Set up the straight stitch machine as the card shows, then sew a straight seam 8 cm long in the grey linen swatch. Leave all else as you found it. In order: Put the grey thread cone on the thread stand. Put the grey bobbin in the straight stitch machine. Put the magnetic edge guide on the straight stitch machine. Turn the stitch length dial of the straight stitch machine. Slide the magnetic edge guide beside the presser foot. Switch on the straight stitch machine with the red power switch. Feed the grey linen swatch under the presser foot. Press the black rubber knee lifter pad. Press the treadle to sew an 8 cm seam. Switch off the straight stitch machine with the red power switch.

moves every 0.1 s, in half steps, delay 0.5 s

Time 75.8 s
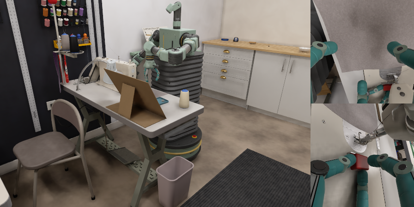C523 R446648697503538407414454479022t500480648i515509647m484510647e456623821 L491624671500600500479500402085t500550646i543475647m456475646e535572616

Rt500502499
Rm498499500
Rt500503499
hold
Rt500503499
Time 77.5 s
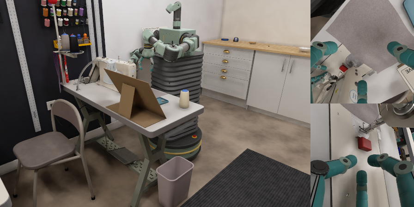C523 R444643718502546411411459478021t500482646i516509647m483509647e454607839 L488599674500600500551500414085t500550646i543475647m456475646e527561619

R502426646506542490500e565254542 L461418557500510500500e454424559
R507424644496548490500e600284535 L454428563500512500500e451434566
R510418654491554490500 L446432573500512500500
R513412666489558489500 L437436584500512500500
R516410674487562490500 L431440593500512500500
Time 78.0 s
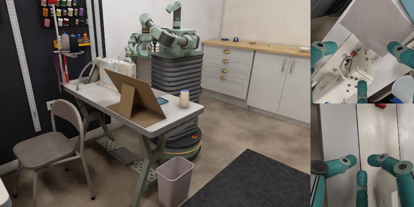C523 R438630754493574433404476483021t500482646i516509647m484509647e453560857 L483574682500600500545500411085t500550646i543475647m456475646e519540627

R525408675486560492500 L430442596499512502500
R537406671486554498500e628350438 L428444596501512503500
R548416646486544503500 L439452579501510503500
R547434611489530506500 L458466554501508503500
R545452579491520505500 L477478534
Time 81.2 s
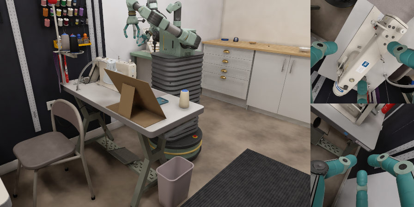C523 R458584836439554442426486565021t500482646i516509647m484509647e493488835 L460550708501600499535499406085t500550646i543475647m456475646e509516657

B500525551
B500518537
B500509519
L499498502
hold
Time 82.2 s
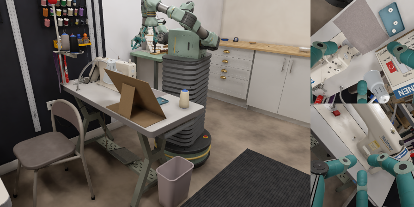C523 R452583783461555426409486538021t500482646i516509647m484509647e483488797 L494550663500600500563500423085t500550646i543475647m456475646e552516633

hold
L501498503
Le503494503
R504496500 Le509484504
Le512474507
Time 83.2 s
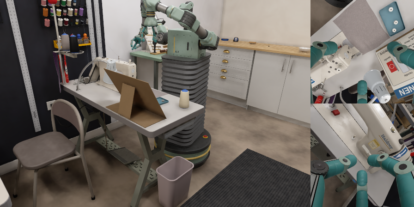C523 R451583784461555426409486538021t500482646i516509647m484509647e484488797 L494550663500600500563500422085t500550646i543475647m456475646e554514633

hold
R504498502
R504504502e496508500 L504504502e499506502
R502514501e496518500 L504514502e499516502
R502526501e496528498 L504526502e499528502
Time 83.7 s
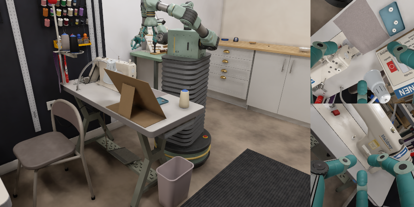C523 R451583784461555426409486538021t500482646i516509647m484509647e484488797 L494550663500600500563500422085t500550646i543475647m456475646e555511634

R503536499e498540499 L504536500e499538502
R503544499e498548499 L504544500e497548501
R504554500e495556502 L504554500e498556499
R504562502e491562505 L504562502e496562498
R504562502e491562505 L504562502e496562498
R502556501e495558502 L504558502e496558500
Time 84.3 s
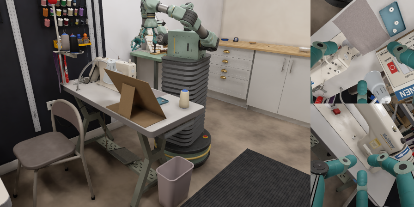C523 R451587784461555426409486538021t500482646i516509647m484509647e483492798 L494554663500600500563500422085t500550646i543475647m456475646e555515634

R502552501e497556501 L502552501e497556501
R502548501e499552497 L502548501e498552504
R504550502e499554497 L504550502e497554503
R504552502e497556497 L504552502e497556503
R502554501e496558498 L504556502e497558501
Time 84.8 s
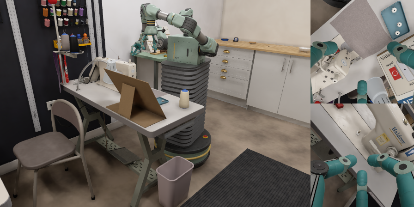C523 R451599784461555426409486538021t500482646i516509647m484509647e483504798 L494566663500600500563500422085t500550646i543475647m456475646e555527633

R502552501e496556498 L502554501e497556501
R503550499e498554499 L503550499e499554502
R504552500e496556500 L504552500e497554501
R504552500e496556498 L504552500e497554501
R502552501e496556498 L504552502e499554502
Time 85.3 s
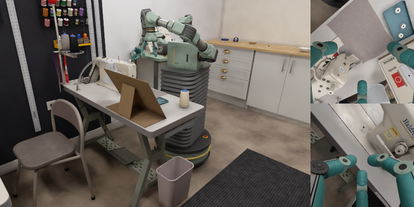C523 R451609784461555426409486538021t500482646i516509647m484509647e483512798 L494576663500600500563500422085t500550646i543475647m456475646e555536633

R502554501e498556499 L502554501e497556501
R502552501e498556499 L502552501e497556503
R502550501e499556497 L502550501e497556503
R502552501e499556497 L504552502e498556504
R502552501e499558497 L504554502e499556502
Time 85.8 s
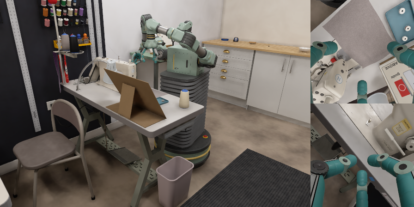C523 R452622784461555426409486538021t500482646i516509647m484509647e483526798 L494589663500600500563500422085t500550646i543475647m456475646e555549633

R504554502e498558499 L504554502e499558502
R504556502e496558500 L503556499e497558501
R504554502e496558500 L503554499e497558501
R502554501e496558500 L502554501e497558501
R503552499e498556499 L504552502e497556501
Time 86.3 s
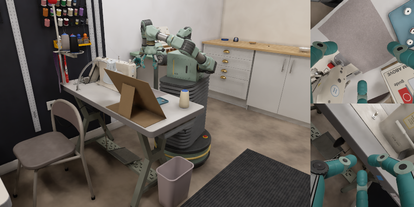C523 R451633784461555426409486538021t500482646i516509647m484509647e483537798 L494600663500600500563500422085t500550646i543475647m456475646e555561633

R503552499e498556499 L504552502e499554502
R503552499e498556499 L504552502e499554502
R502550501e499554497 L503550499e499554502
R502546501e500552496 L502546501e498552504
R502538501e504546491 L502538501e499546508
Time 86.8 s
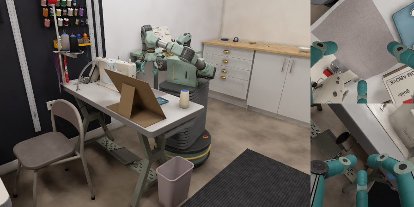C523 R451645784461555426409486538021t500482646i516509647m484509647e483549798 L494612663500600500563500422085t500550646i543475647m456475646e555572633

R502528501e501536492 L504528502e500534506
R502516501e500522494 L504518502e500522504
hold
hold
hold
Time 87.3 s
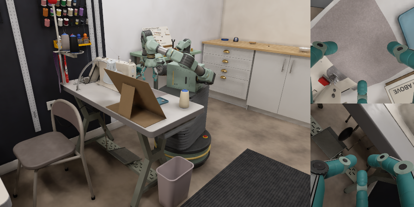C523 R451655784461555426409486538021t500482646i516509647m484509647e483560798 L494622663500600500563500422085t500550646i543475647m456475646e555583634

hold
Rt500505501i500500501m500500501
Rt500520499i499501504m500500504
Rt500539492i500503508m502499506
Rt500542486i498503507m501499507
Rt500533485i496501504m502498505
Rt500518489
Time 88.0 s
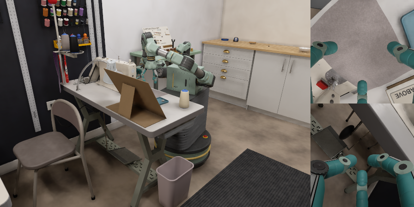C523 R451657784461555426409486538021t500482646i516509647m484509647e483562797 L494624663500600500563500422085t500550646i543475647m456475646e555585634

Rt500506496m504497499
Rt500498501i498499498m503498498
Rt500487509i497496489m506497487
Rt500477513i498496472m501500470
Rt500473512i504499462m496504458
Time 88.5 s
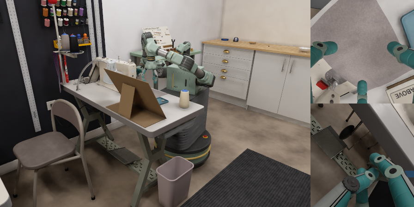C523 R451657784461555426409486538029t500528635i515513655m483509656e483562797 L494625663500600500563500422085t500550646i543475647m456475646e555585634

Rt500482507i508502467m491506466
Rt500485507
Rt500490504i502502488m497503495
Rt500495502i502502495m499501497
Rt500496501
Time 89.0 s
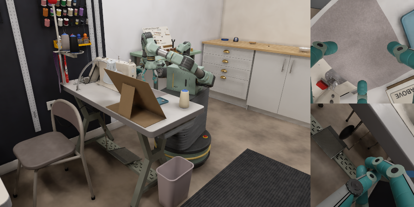C523 R451657784461555426409486538011t500520639i509505639m491503637e483562797 L494625663500600500563500422085t500550646i543475647m456475646e555585634

hold
R496498500495500502500e489510506
R487498499488502504500e476520510
R477500499480504507500e463532517
R466500499473508508500e450544522
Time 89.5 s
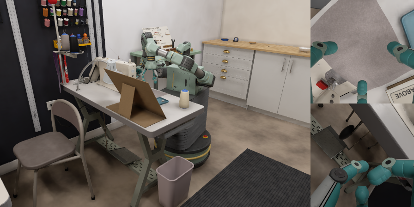C523 R451657784461555426409486538009t500501647i516509609m484509610e483562797 L494625663500600500563500422085t500550646i543475647m456475646e555585634

R456502501468512510500e442558526
R445504507464516513500e432570528
R437510515462520514500e428584528
R432516524461524516500e426592528
R430522532463528517500e426600526
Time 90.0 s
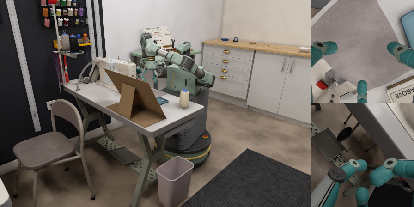C523 R449657784459549423409487540009t500500646i516510609m484509608e479567799 L494625663500600500563500422085t500550646i543475647m456475646e555585634

R431530536465532516500e431604521
R435536542469534513500e438602518
R441540543474534511500e445598512
R450540542479532509500e454588507
R460538538484528506500e462576502
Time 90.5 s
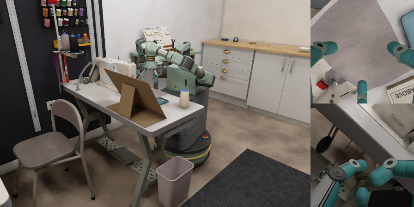C523 R436659786446524419416491554009t500500646i516510609m484509608e465583805 L494625663500600500563500422085t500550646i543475647m456475646e555585634

R470532531488522504500e470560498
R482522523493516501500e479544498
R492512514
hold
hold
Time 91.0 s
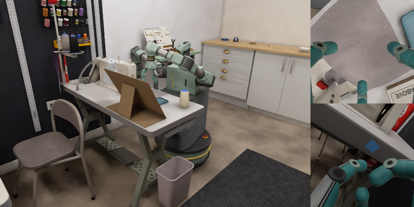C523 R423666794428504431431497572009t500500646i516510609m484509608e454601807 L494625663500600500563500422085t500550646i543475647m456475646e555585634

hold
R490494492 L494506489
R478492480e496490490 L485518479
R462488467499502502500e488486478 L471536460500498500500
R453488457 L461548447
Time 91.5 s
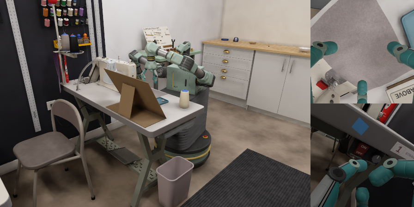C523 R419670798422500437437500578009t500500646i516510609m484509608e452607807 L494625663500600500563500422085t500550646i543475647m456475646e555585634

R456490460 L454556440
R466492468 L453558437499498502500
R475494477 L460562446
R480496481 L470562457
R485496483 L482564475
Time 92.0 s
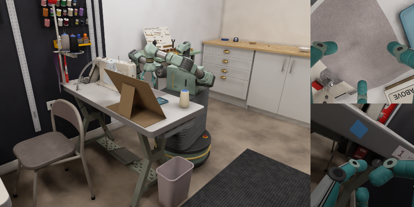C523 R414669794422500438438500578009t500500646i516510609m484509608e450605804 L490629658501600500564500423085t500550646i543475647m456475646e553589633

R488496486 L490560487
Rt500499501 L497548497
R500500500 L501534498
R520508519t500497503 L502522501
R542516539t500496503 L502514501
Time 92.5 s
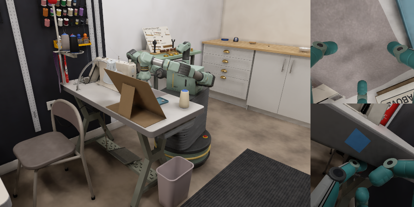C523 R408668788422500438438500578010t500501646i516510609m484509608e447603800 L482642647500600500564500423085t500550646i543475647m456475646e549597631

R564522559
R569522563t500500499
R552518546t500501499
R529510523
hold
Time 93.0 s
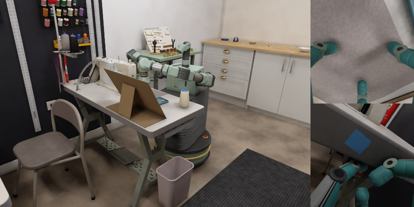C523 R409670790422500438438500578009t500500647i516510609m484509608e448605801 L481650647500600500564500423085t500550646i544475647m456475646e549603629

R506498502
Li501499500m500500501
hold
hold
R519508486504492495500 L507502503
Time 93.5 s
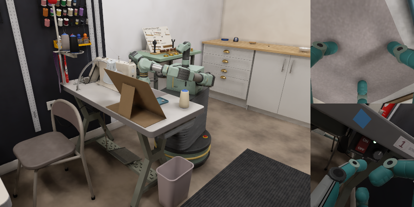C523 R418673798422500438438500578009t500500647i516510609m484509608e452609808 L482650647500600500564500423085t500550646i543475646m456475646e549603629

R539520469510482491500 L511502509
R567538443519468486500 L519502517
R588550424525458482500 L524502521i501500501
R600558412529450477500 L527502524501502498500
R602562406532448476500 L529502525
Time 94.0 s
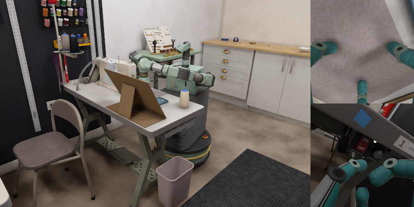C523 R419673798422500437437500578009t500500647i516510609m484509608e452609808 L482650647499600500564500423085t500550646i544475646m456475647e549603629

R597570402532448476500 L528502527m502500500
R590580399526454480500 L528502527
R580592397510478491500 L528502527498502499500i502500500
R569602397492506503500 L528502527
R557610394480526511500 L530502528i503500500
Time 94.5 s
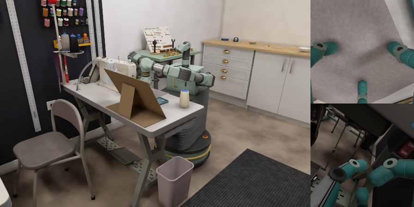C523 R436684783443521420418497558009t500500647i516510609m484509608e448610804 L485650651499600500564501423085t500550646i543475647m455475647e551603627

R547614394476534516500 L530502528500502500500
R537616390475538518500 L528502527m501500499
R530614387475540518500 L529502525501502498500
R513600375478546517500 L528502527
R491578366480554516500 L526502526498502499500i502499501e496510498
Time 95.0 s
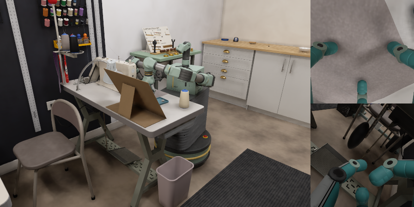C523 R452704762453527416412499548009t500500647i516510609m484509608e443628802 L490650656499600500563500423085t500550646i543475646m456474647e553603625

R466548358486560514500 L518502529m499500501
R447522357491562511500e542622424 L507502529
R433506370495552507500e526586422 L499502528500502500500
R427498389497540503500e512558429 L493502523i502498501
R426496417497524501500e491522444
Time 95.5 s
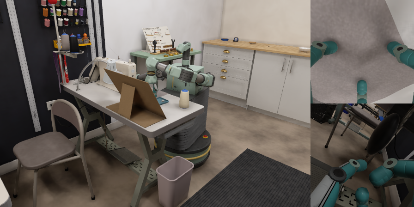C523 R455725738428506430430499572009t500500647i516510609m484509608e450674795 L495650661500600500563501422084t500550646i544475646m457475646e554604624

R429496442
R438496478 L500502504498500499500i501498500m500499500
R448496506
R462498523 Li500497500
R471500527 Lm499499500
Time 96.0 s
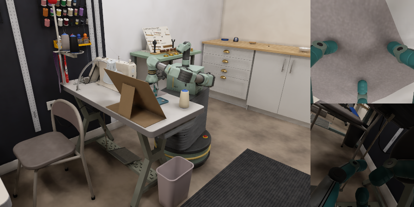C523 R442728713409498459459500591009t500500647i516510609m484509608e455692780 L495650665499600501562501422085t500550646i545475647m457475647e552605625

R476502527 L504502502
R472502530 Lm499499500
R472502532 Li500499500
R472502530i500503500
R474500526
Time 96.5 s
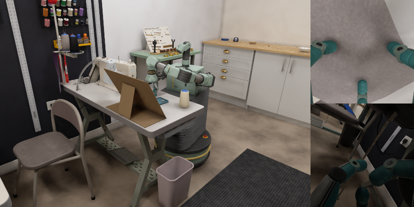C523 R432728712408498460460500592009t500500647i517509609m484509608e450687778 L495650666500600501562501422085t500550646i545474647m457475647e551604626

R477498523i500504500 Li499500500
R484498517
R488496512i500505500 Li499501500
hold
hold
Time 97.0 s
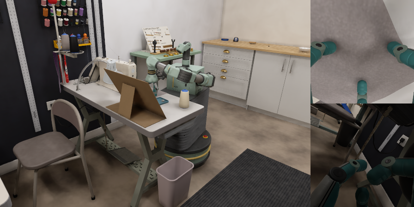C523 R428730717408497462462499592009t500500647i517507608m484509608e449685780 L495650665500600501562501422086t500550646i544473647m456474646e552604626

Ri500506501
hold
Ri500507501 L500502504
Ri499507501 L497502507
Ri499508501 L495502513i499501500
L491502516i499501501
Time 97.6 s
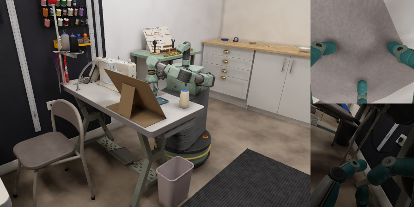C523 R426730718407497462462498593009t500500647i517507607m484509608e449684780 L495650666499600500562501422085t500550646i544474646m456475646e551604626

L487502521498498499500
L486502522
L486502524i500498501
Ri500506501 L486502522500498500500
L484502522i501496501m500499501
L484502524
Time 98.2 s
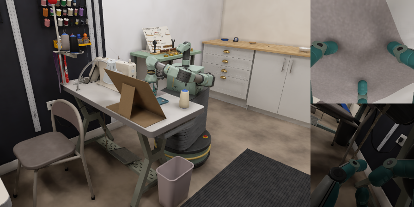C523 R426730718407497462462498593009t500500647i516510608m484509608e449684780 L493650667499600500562501422084t500550646i543477646m456475646e550604627

Ri500506501 L486502522498498499500
L490502520i501497500
L494502515
Ri500506501
Lm500498500
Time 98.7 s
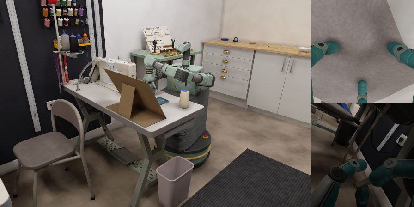C523 R426730718407497462462498593009t500500647i516510608m484509608e449684780 L490650672500600501563501423084t500550646i543476647m456475647e546604631

hold
hold
hold
Li500499500m499499500
hold
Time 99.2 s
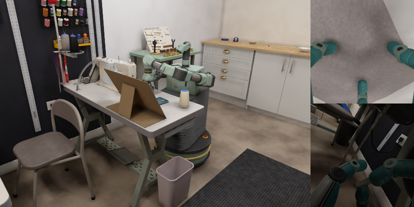C523 R426730718407497462462498593009t500500647i516510608m484509608e449684780 L488650674500600500564500423085t500550646i544474647m457474647e544604633

L500502500500502500500
L498502499
L496502498500506500500i501500500
L493502497498508499500i500501500
L491502496498510499500i500501500m499500500
L491502496498510499500i499501500
L491502496500510500500
L492502494500510500500
L492502494498510499500i498501500
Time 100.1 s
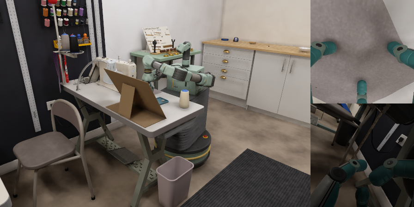C523 R426730718407497462462498593009t500500647i516510608m484509608e449684780 L488650674499600501562501422086t500550646i545474647m457474646e544604633

L492502494498510499500
L493500497498508499500m498500500
L493502497500506500500m497500501
Ri501505501 L496500498500504500500
hold
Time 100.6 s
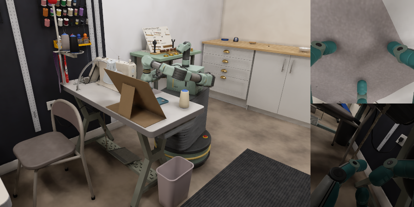C523 R426730718407497462462498593009t500500647i516510608m484509608e449684780 L485650672499600501557501418085t500550646i545474646m457475646e543603634

Li499500501m498499501
Li499500501
L502502501
hold
Ri500506500
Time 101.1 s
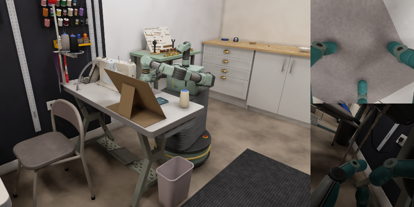C523 R426730718407497462462498593009t500500647i516510608m484509608e449684780 L484650672499600501553501415085t500550646i543475646m456475647e543603635

Lm499499500
L502502501498500499500
hold
hold
L500502500498502499500
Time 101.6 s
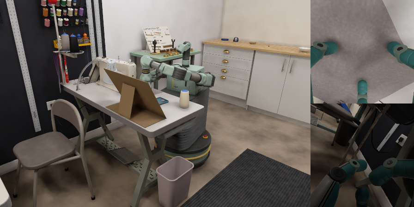C523 R426730718407497462462498593009t500500647i517509608m484509608e449684780 L484650672499600501553501415085t500550646i543475647m456475647e543603635

L501502498
R500494504i501506501 L501502498498504499500i500500499
R508492497 L501502498
R516490487
R523488481 Lm499499500
R527486477 Li501500500
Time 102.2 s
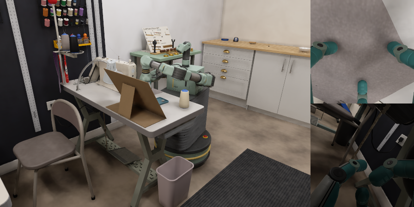C523 R426730718407497462462498593009t500500647i516510608m484509608e449684780 L484650671500600501552501415085t500550646i543475647m456475647e543603635

R529486473i501505502
R535488467 Li500500501
R540490462 Lm498499500
R542492461
R538494462i500497499
